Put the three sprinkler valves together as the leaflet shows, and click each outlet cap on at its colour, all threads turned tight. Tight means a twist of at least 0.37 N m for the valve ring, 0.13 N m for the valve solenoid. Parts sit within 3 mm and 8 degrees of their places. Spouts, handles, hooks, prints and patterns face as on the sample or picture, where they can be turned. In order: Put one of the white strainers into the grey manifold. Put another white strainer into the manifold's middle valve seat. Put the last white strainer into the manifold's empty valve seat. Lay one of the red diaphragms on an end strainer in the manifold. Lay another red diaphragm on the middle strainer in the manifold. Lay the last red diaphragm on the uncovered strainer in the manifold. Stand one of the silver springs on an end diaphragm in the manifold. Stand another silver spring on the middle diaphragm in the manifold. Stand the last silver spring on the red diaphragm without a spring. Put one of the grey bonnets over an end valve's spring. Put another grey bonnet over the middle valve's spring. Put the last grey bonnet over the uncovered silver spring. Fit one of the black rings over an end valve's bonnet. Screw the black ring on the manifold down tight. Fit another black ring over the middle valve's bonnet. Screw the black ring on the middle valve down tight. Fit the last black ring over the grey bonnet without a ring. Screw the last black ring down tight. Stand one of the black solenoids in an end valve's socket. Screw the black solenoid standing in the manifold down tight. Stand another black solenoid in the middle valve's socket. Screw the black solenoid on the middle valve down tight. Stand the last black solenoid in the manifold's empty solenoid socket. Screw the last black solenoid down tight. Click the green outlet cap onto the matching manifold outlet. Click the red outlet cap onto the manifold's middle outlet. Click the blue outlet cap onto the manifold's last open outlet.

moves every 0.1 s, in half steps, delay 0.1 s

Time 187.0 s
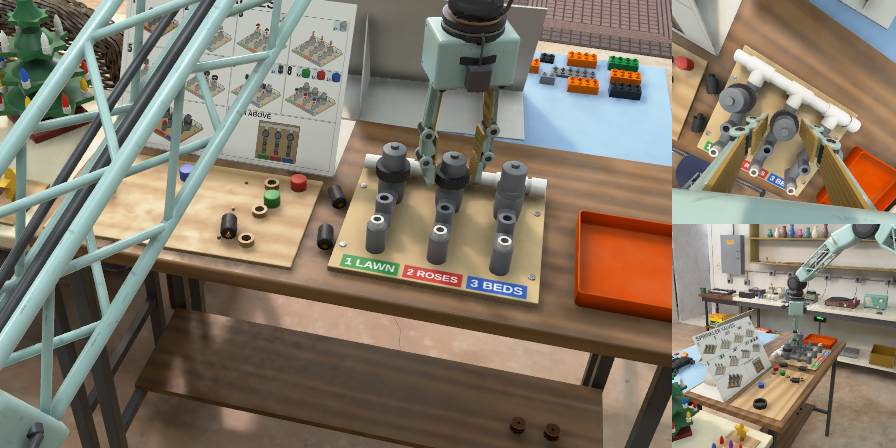C539 R556692519500600500597500523064e510537437

R500500500500414500500
R500500500500416500500
R500500500500416500500
R500500500500418500500
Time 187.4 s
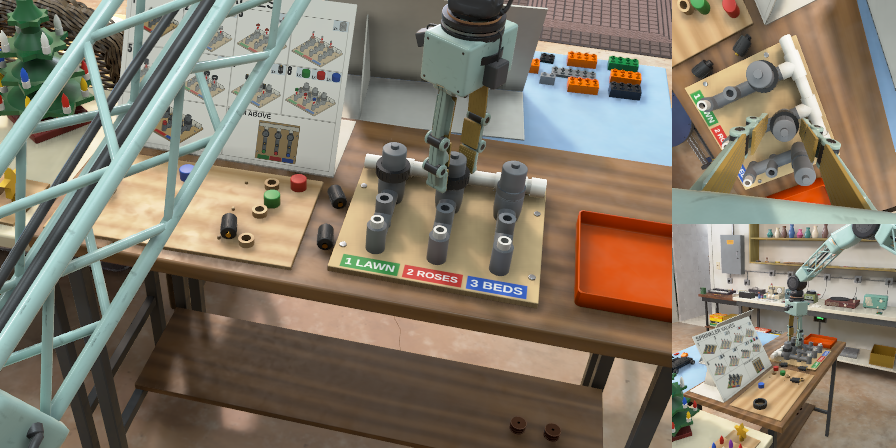C539 R556692519500600500565500576064e510537437

R500500500500418500500
R500500500500418500500
R500500500500418500500
R500498500500418500500
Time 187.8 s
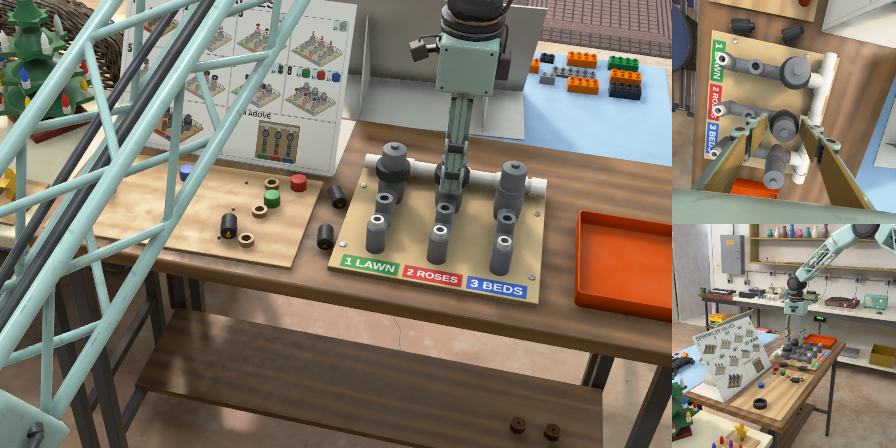C539 R556692519500600500510500599064e510537437

R500500500500420500500
R500502500500418500500
R500500500500418500500
R500500500500428500500
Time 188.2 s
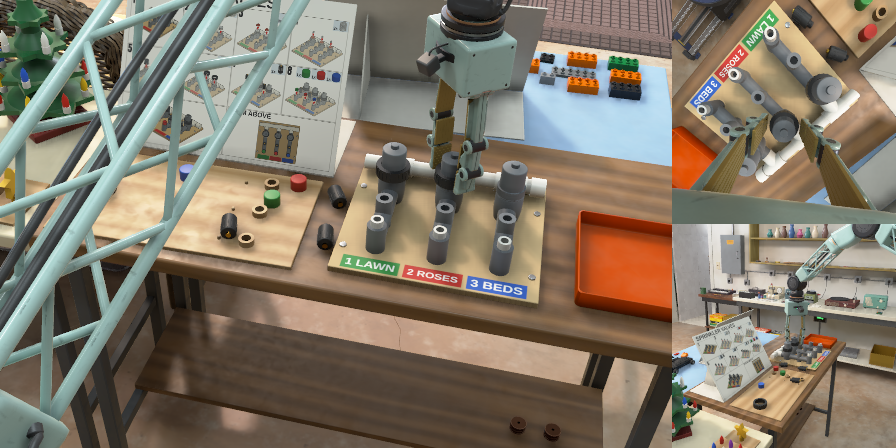C539 R556692519500600500452500588064e510537437

R500500500500444500500
R500500500500466500500
hold
hold
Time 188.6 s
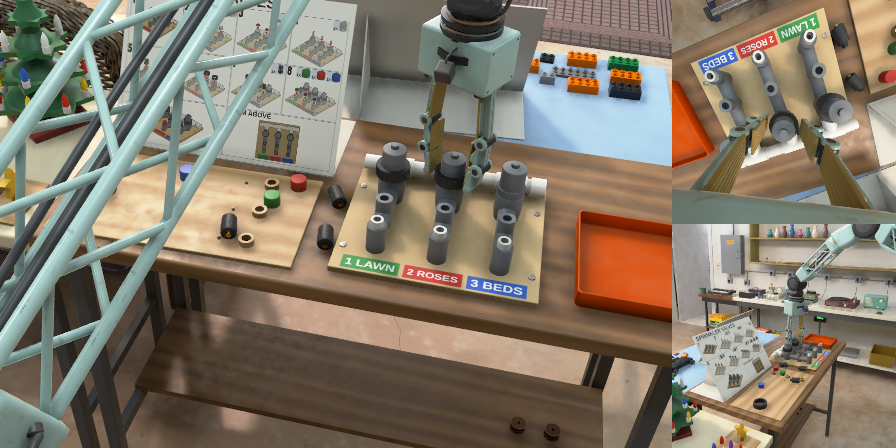C539 R556692519500600500425500566064e510537437

hold
R500500500500500500484
hold
hold
hold
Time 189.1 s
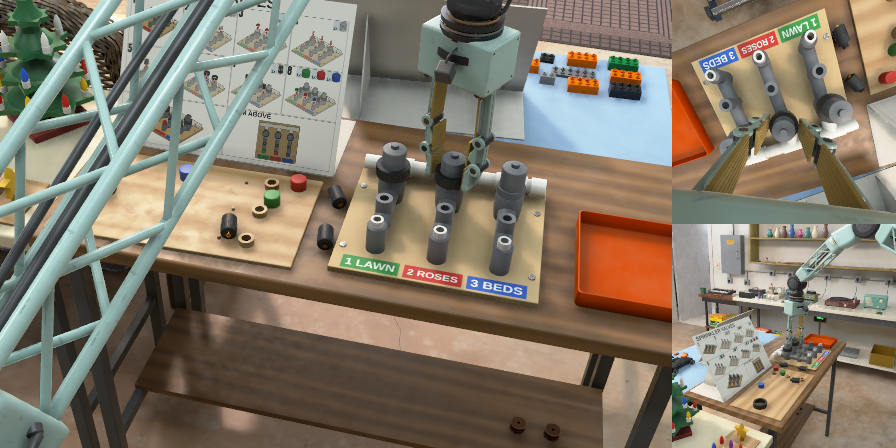C539 R556692519501600500425500566053e510537437

R502500501500502500500
R502500501500524500494
R500500500502550501500
R500500500502570501500
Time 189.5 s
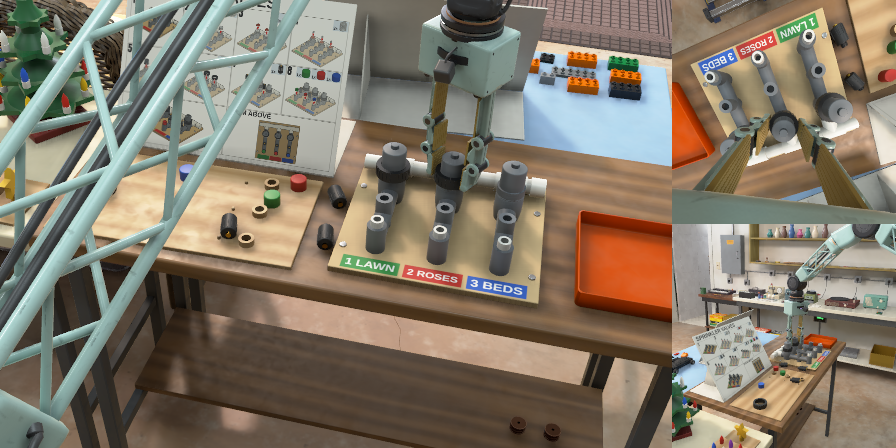C539 R556692519500600500429500570053e510537437

R500500500500578500500
R500500500500582500500
R500500500502582501500
R500500500500582500500
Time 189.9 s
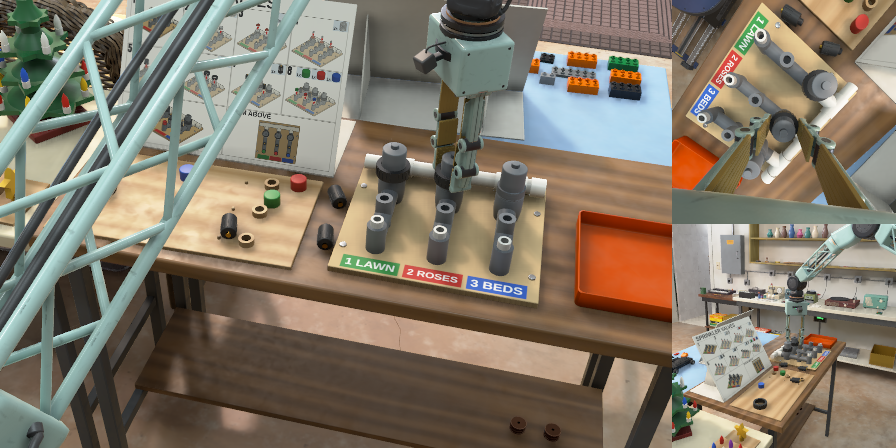C539 R556692519500600500476500597053e510537437

R500500500500582500500
R501500498500582500500
R501500498500582500500
R501500498500582500500
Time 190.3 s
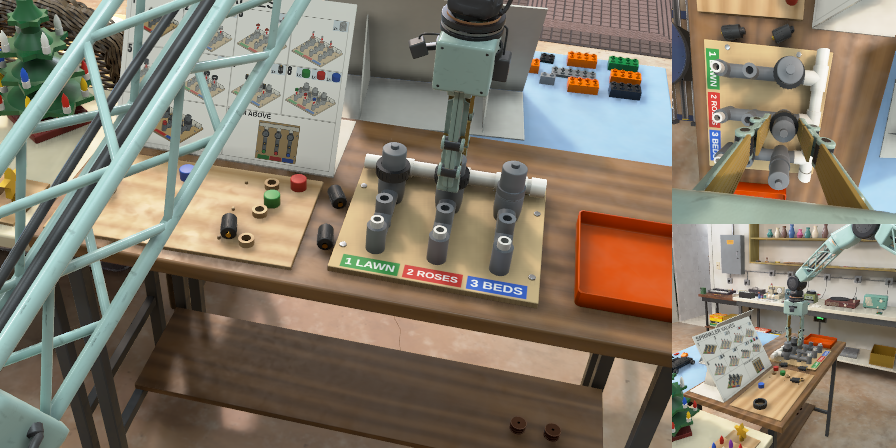C539 R556693519500600500535500594053e510537437

R501500498500582500500
R501500498500584500500
R499500497500584500500
R499500497500582500500
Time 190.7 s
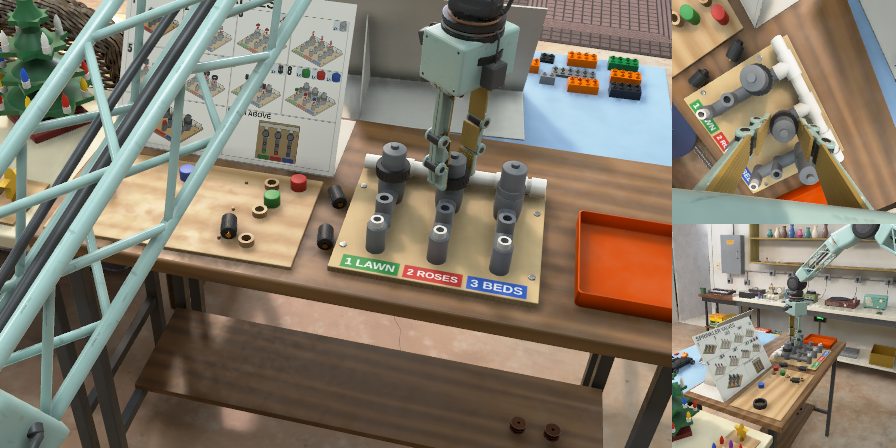C539 R556693519500600500582500557053e510537437

R499502497500580500500
R499502497498580499500
R499502497498582499500
R499502497500584500500
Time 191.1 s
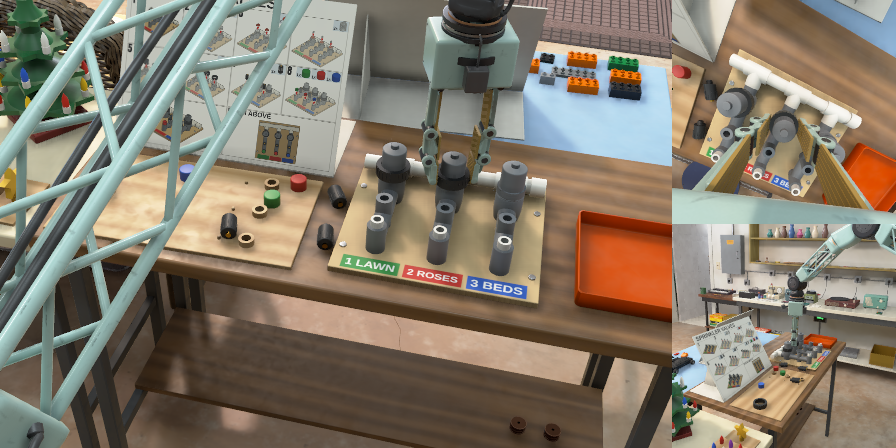C539 R556693519500600500600500501053e510537437

R499502497500582500500
R499502497497582501500
R498502499497582501500
R498502499500582500500
